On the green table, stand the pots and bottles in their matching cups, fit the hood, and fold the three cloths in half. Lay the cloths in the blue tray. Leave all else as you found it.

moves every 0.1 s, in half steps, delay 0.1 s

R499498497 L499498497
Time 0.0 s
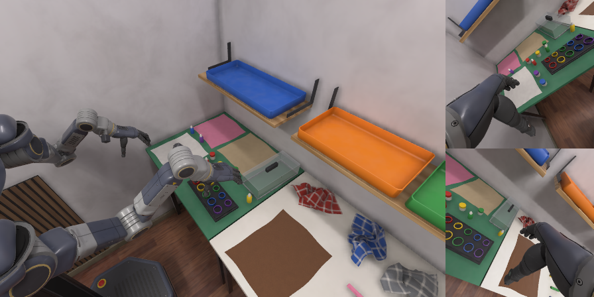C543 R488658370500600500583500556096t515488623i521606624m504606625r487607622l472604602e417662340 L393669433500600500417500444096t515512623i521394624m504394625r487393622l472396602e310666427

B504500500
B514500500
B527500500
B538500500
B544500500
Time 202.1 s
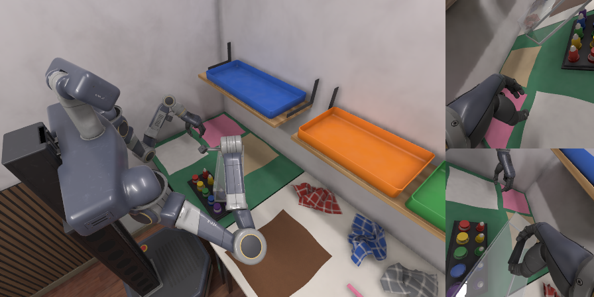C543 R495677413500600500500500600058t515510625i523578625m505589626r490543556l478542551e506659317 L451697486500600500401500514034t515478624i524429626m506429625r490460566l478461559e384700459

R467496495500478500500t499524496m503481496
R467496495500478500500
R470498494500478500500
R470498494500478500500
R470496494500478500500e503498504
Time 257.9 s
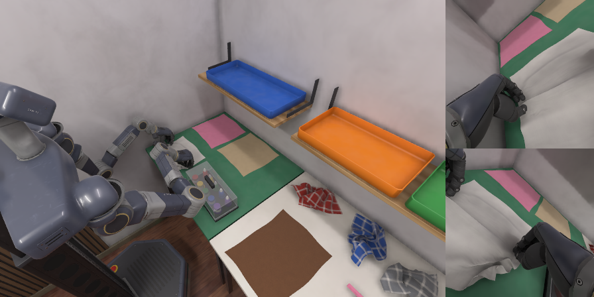C543 R436724457501600506573495568000t513541622i521546624m503544623r487547621l472549610e458680369 L406724500501600500423500436010t515467624i521444625m504439625r488446622l473444609e336702432

hold
Rt505526488
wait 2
R500502496t505519492i499489495m501499500r499505502l499504501 Lt500505501i500495501m500496501r499496501l499496501
R502500496t502491503i501516504m499519505r498525506l495519503 Lt499521503i501477504m500481503r498478504l497481502
R502496496502500501500t501461504i502542504m499548505r497548503l498546497 Lt500538501i500458501m500466503r499457502l498466499
R503494499t500451501i502554499m499555502r501545499l500545493 Lt501535499i500461500m500463501r501457498l501464495
R502494501504500502500t501458498i500541496m503550497r502531496l503526493 Lt501525496i500463494m500470498r502471496l502473492
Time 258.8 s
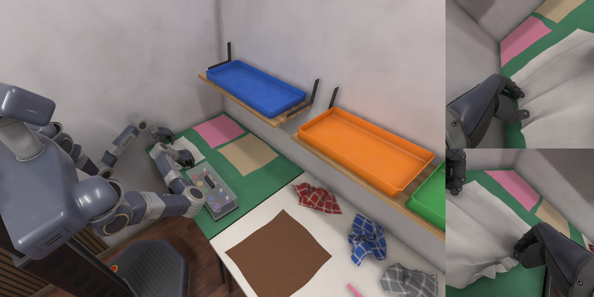C543 R436723457501600506573495568017t515531625i521565629m503561627r485572627l467573613e458680368 L406723499501600500423501436047t514487627i521427629m504423628r486422626l470424611e336702432

R500492500504500502500t501466493i499520495m503527495r503515496l503510495 Lt500516496i500484496m500471495r501487497l502486494
R499488497504500500500t501482495m501508498r501508498l503506496 Lt500509497i500494498m500474494l501493496
R499486497504500500500t500497499m499499500 Lt500503499i500501500m500482494
R498486499504500502500t500504502m499497501 Lt500499500m500499499
R498488499505500503500t500505502 Lm500509503
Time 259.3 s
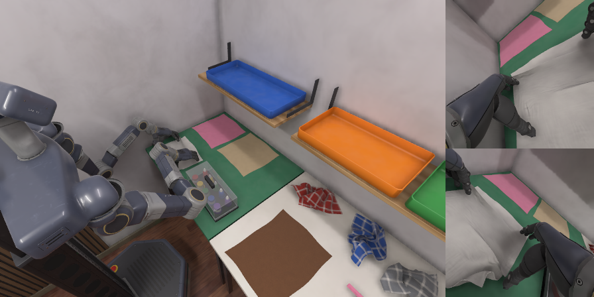C543 R436721457500600509574494568096t515482621i521606624m504609625r487606622l472603602e459680367 L406724500500600500423500436096t515514622i521393624m504383622r488393622l472397603e336702432

R496490498505500503500m500499500 Lm500511504
R496492500504500500500
R495492502504500500500 L499496497m500504501
R492494503505500503500 L499494497m500503501
R492496503505500503500 L499492497t500501500
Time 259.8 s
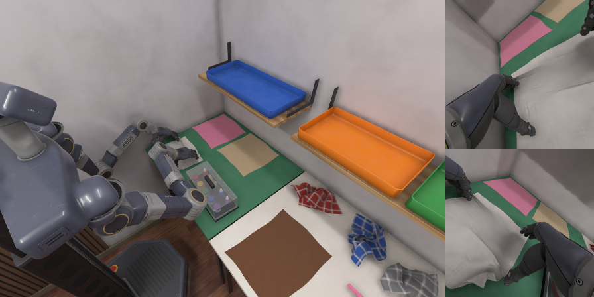C543 R435719458498599514574492567096t516487623i521606624m504607625r487607622l472604602e459680366 L406724499500600500423500436096t515512623i521394624m504392625r488393622l472397603e336702432

R492496503506500501500 L501492498
R492496503 L500494500
R492498503504500500500 L498494499
R492498503504500500500 L498494499
R492498503504500502500 L501492498
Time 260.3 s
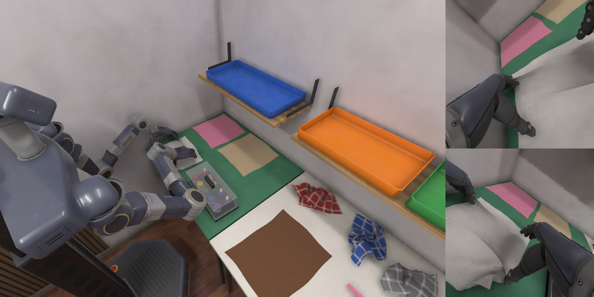C543 R433718459497598518574490567096t516487623i521606624m504607625r487607622l472604602e458681366 L406723499500600500423500436096t515513623i521394624m504394626r488393622l472397603e336702432

R495498502504500502500
R495498502504500500500e504496502 L499496497
hold
R498498499502502501500
R498498499
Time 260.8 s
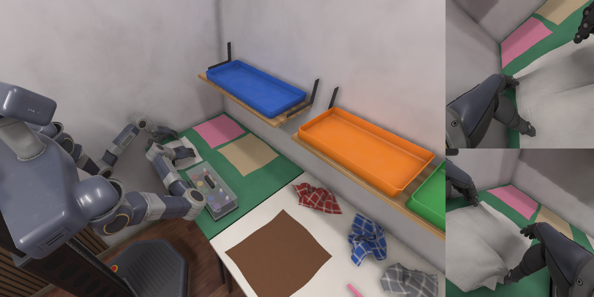C543 R432718460497598522574488566096t516487623i521606624m504607625r487607622l472604602e458681367 L406722499500600500423500436096t515513623i521394624m504394626r488393622l472396603e336701433

L501498498
L501496498
hold
hold
L499498497
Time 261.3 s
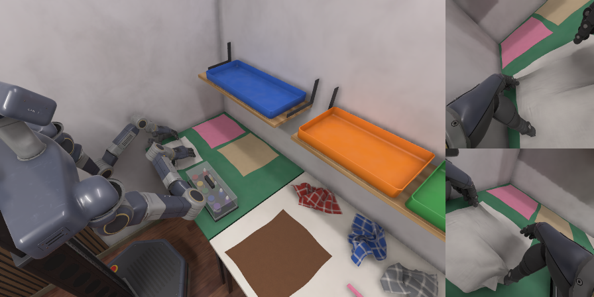C543 R432718461496598522575488566096t516487623i521606624m504607625r487607622l472604602e458681367 L406721499500600500423500436096t515513623i521394624m504394626r488393622l472396603e336701433

hold
L499498497
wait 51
R498500499
R496500498501500498500
R494500499502500496500
R491500500
R490502502500500496500
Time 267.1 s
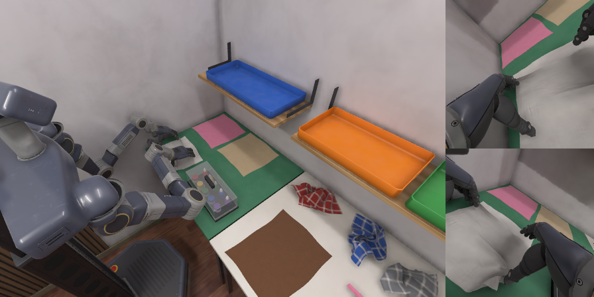C543 R431718461498597522574487566096t516487623i521606624m504607625r487607622l472604602e458681367 L406721499500600500423500436096t515513623i521394624m504394626r488393622l472396603e336701433

R490502502500500496500
R489502499502500496500
R489502499502502496500
R491504500500502496500
R494508499
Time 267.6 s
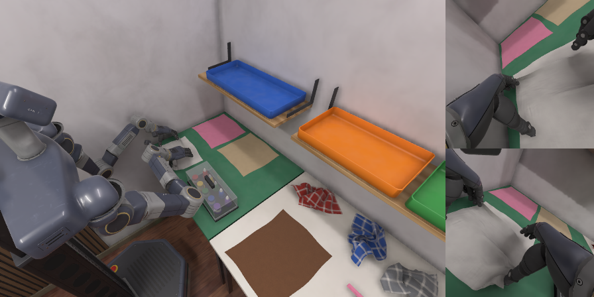C543 R428719461502597523574484565096t516487623i521606624m504607625r487607622l472604602e456681369 L406721499500600500423500436096t515513623i521394624m504394626r488393622l472396603e336701433

R496510498
R498510499
R499508497
R499508497
R499506497
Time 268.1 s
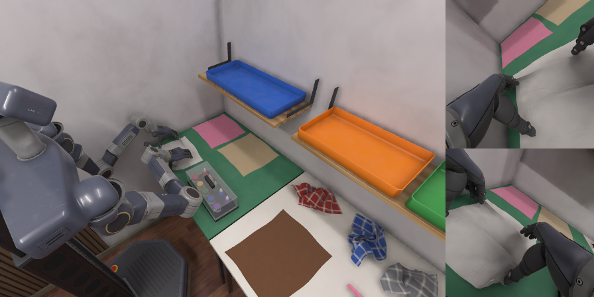C543 R427722462502597523574483565096t516487623i521606624m504607625r487607622l472604602e454682370 L406721499500600500423500436096t515513623i521394624m504394626r488393622l472396603e336701433

R499504497
Rt500501500
hold
Rt499501500
hold
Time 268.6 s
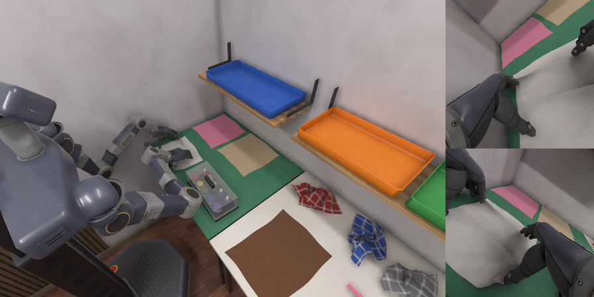C543 R427722462502597523574483565096t515487622i521606624m504607625r487607622l472604602e454682370 L406721499500600500423500436096t515513623i521394624m504394626r488393622l472396603e336701433

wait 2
R500502496
R499502493t499502500
R499502488
R498502486
R496502485t498501500
R496502485t498501500
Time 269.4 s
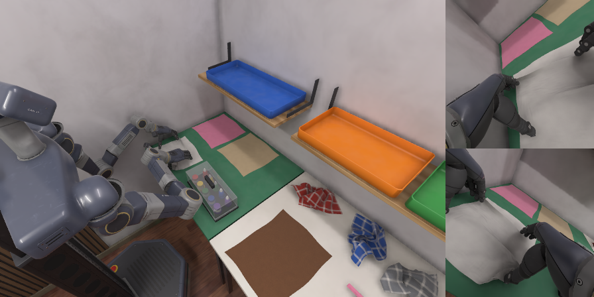C543 R427722460502597523574484565096t516490623i521606624m504607625r487607622l472604602e454683368 L406721499500600500423500436096t515513623i521394624m504394626r488393622l472396603e336701433

R496502485
R497502483
R497502483t497499499e506500492
R495502484t497500500
R495502484
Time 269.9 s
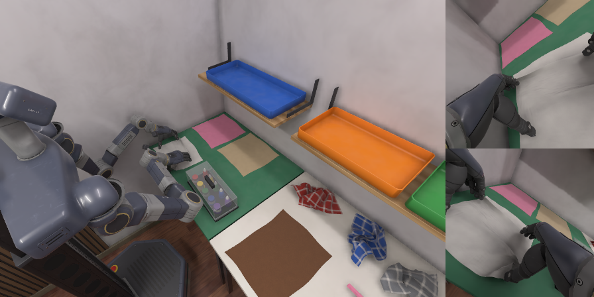C543 R426722457502597523574483565096t517493623i521606624m504607625r487607622l472604602e455684366 L406721499500600500423500436096t515513623i521394624m504394626r488393622l472396603e336701433

R496502482t497499500
R497502483
R496502485
R496502485
R495502484
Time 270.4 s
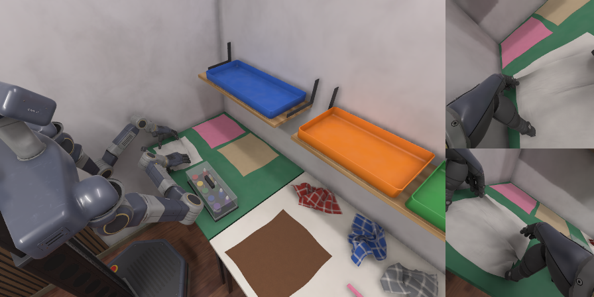C543 R425722453502597523574483565096t516495624i521606624m504607625r487607622l472604602e455685364 L406721499500600500423500436096t515513623i521394624m504394626r488393622l472396603e336701433

R496502482
R497502483
R496502485
R496502487t497498499
R497502487
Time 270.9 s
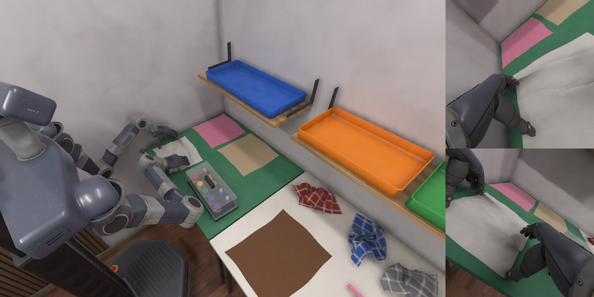C543 R424722450502597523574483565096t516495624i521606624m504607625r487607622l472604602e455686362 L406721499500600500423500436096t515513623i521394624m504394626r488393622l472396603e336701433

R498502490
R499502493t498498500
hold
hold
hold
Rt498497499
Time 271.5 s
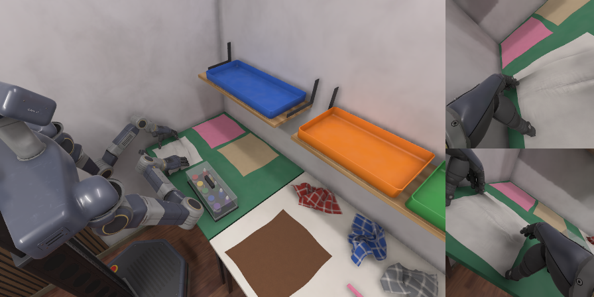C543 R424722448502597523574483565095t516496624i521606624m504607625r487607622l472604602e455687361 L406721499500600500423500436096t515513623i521394624m504394626r488393622l472396603e336701433

hold
hold
Rt498496499
hold
hold
hold
hold
hold
hold
hold
Rt499497499
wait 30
R499498497t499502502i500495501m500497500r500498500l500499501 L498496499t500493502i500505502m500502500r500503500l500502501
R499494497t499505501i500490501m500488500r500489500l500493504 L498492499t500490502i500510502m500510500r500511500l500508504
R499488497497498501500m500488500r500489500l500492505 L501490498m500511500r500511500l500504502
R501482498t500502499i500494500m500494500r500496499 L501488498t500495500i500505500m500504500r500504500l500503502
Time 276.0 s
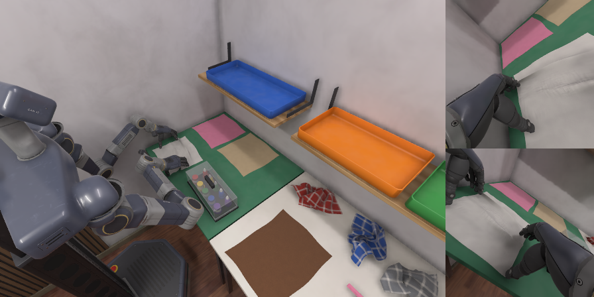C543 R424722448502598522574484565084t515499625i521598625m504598625r487599622l472600605e455687361 L406720500500600500423500436089t515505625i521402626m504401626r488401622l473404606e336701433

R500476500496498503500t500501500i500497501r500495499l500494503e507486513 L499484497t500497500i500503500m500503500r500503500
R500472500496500503500t500510501i500492501m500496500r500492500l500494503e508484515 L499480497t500493501
R505472503496500504500t499500500i500499500m500499500r500499500l501500500 L503480499t500499500
R511476505494498504500t500497499l500503499 L508480502499500502500t500491501i500504501m500502500
R517486511494498504500t500495499 L513484505t500502499i500500499m500501500
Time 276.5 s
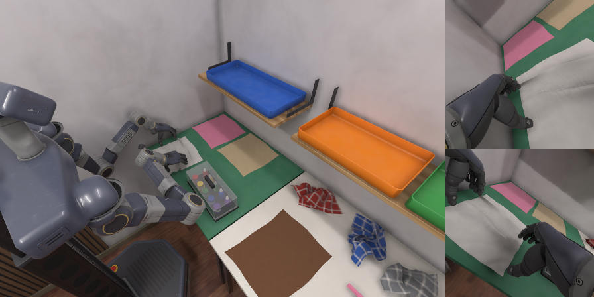C543 R425715449499598518574489567074t515503625i521591626m504593625r487592622l473593608e457684364 L406716500500600500423500436078t515499625i521406626m504406626r488406622l473405607e337700435

R521494513494498504500 L517492506499502502500t500494500i500503500m500502500
R522498513496500504500 L519496507498502504500t500505499i500498499m500499500
R524500514496500503500 L519498507498502504500m500499500
R526500515496500503500 L519498507
R526500515496500504500 L521498508499502502500
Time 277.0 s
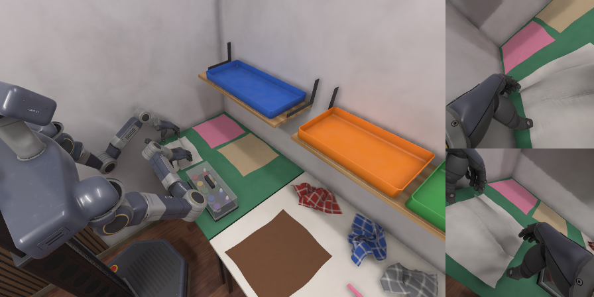C543 R431714453495599512573495568079t515500624i521593625m504594625r487595621l472595607e459681365 L411714502497600498422497437078t515499625i521407625m504406626r488406622l473405607e340697441

R524500514496498504500 L521498508
R522500513496498503500e509484509 L519498507499502502500
R523500516496500503500 L517502506498502504500
R524500514494500504500 L517504506
R522500513 L515510505497500501500
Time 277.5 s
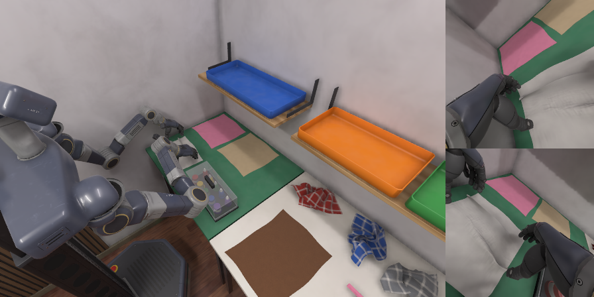C543 R437715457492599508573501568079t515500624i521593625m504594625r487595621l472595607e461678367 L417715505495600496421494439079t515500624i521406625m504406626r488406622l473405607e343694446

R522502513496498503500 L510514503
R522508513496500504500 L504518500
R519512512496500503500 L501518498
R513518506 L499516497
R507522504500500500500 L499512497
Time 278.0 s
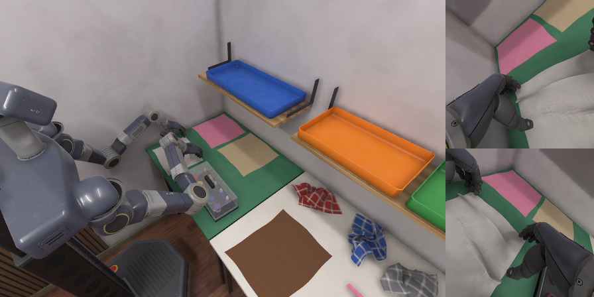C543 R443717461489599503572506569079t515500624i521593625m504594625r487595621l472595607e461676369 L419719506495600495421493439079t515500624i521406625m504406626r488406622l473405607e345693446

R504522500 L498510499
R501520498500500500500 L498510499
R499516497 L499508497
R499512497 L499506497
R501508498 L499504497
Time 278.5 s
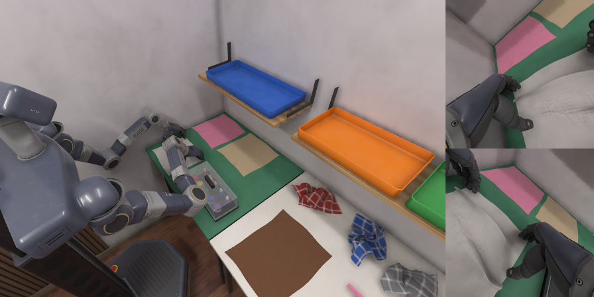C543 R444723462488599503572506569079t515500624i521593625m504594625r487595621l472595607e460678368 L418723506495600495421493439079t515500624i521406625m504406626r488406622l473405607e344694445

R501506498 L501502498
L501502498
R499504497
Rm500501501
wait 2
R501504498m500501501 L501502498
R504504500 L504502500m499500500
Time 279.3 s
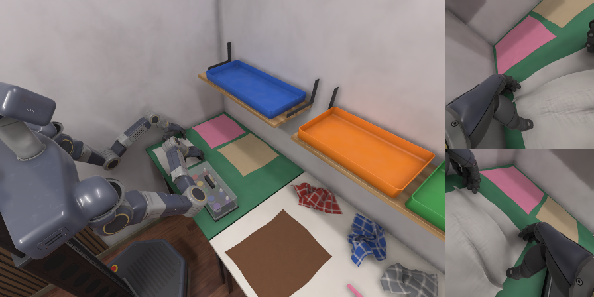C543 R444723462489599504572505569078t515500624i521593625m504593625r487595621l472595607e460678368 L418723506495600496421494438079t515500624i521406625m504406625r488406622l473405607e344694444

R505504503 L508500502
R509504504m500503501e504492504 L511500505
R513504505m500505501 L514500507m500497500
R515504505m500507501 L514500507
R517504506m499509501 L514500507m501496500
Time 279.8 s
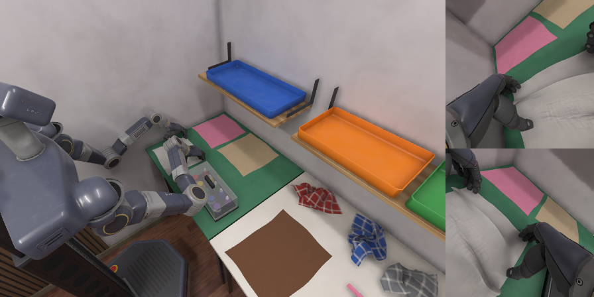C543 R445723463489599504572505569076t515500624i521593625m504588625r487595621l472595607e460677369 L421723507495600496421493439078t515500624i521406625m503409625r488406622l473405607e346693446

R517504506m499511501 L514500507m501495500
R517504506m499512501 L516500508
R517504506m499513500 L514500507
R517506506m499513500 L514500507m500497501
R515506505m499512500 L514500507
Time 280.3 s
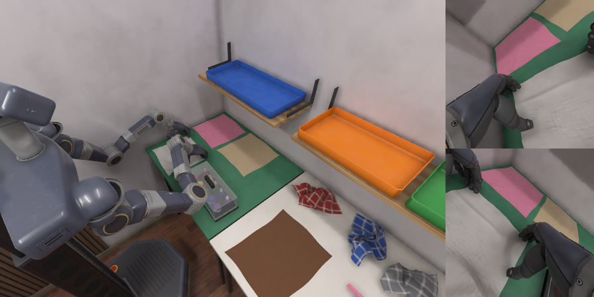C543 R449723465489599504572505569077t515500624i521593625m504591626r487595621l472595607e461676370 L425723509495600496421493438079t515500624i521406625m504406625r488406622l473405607e349690448

R513504505m499512500 L513500506
R513506505 L513502506
R512506504 L511502505m500496500
R508506502 L508502502
hold
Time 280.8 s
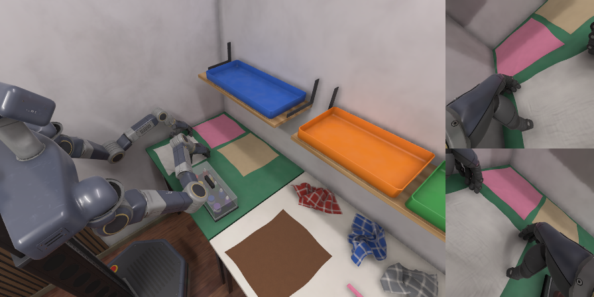C543 R452723467489599504572505569079t515500624i521593625m504595625r487595621l472595607e461675370 L428723511495600496421493438079t515500624i521406625m504407625r488406622l473405607e351688450

Lm500495500
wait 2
R504502497 L498498499
R504498497m499509500 L498494499
R501490498m499507500 L499486497
R494484495 L497480496m499500500
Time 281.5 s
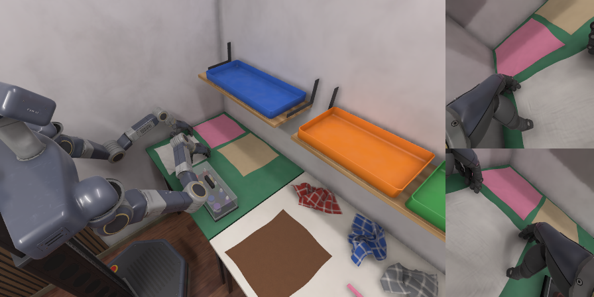C543 R452723467489599503572506569081t515500624i521593625m504598626r487595621l472595607e461675371 L428723511495600495421493439081t515500624i521406625m504403625r488406622l473405607e351688451

R485484490500502500500m500496500 L486480493503502499500m500503500
R479488485501506498500m501493500 L477486488
R473494482502506496500m501493500e499500502 L472494484502502496500m500503500
R473498482500506496500 L471498486502502496500
R477498484500506496500m500498500 L471500486502502496500
